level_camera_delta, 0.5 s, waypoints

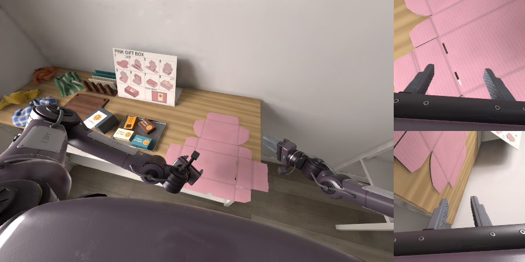R 331 583 351, -49 34 80, -34 -92 18, 37. L -17 631 250, 26 79 56, 73 21 -65, 83. Base. Head 12 55. Camera 1553, 0 82 57, 100 0 0

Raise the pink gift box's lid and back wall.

R502492509534473502508 L543517467507473481517 B500500500
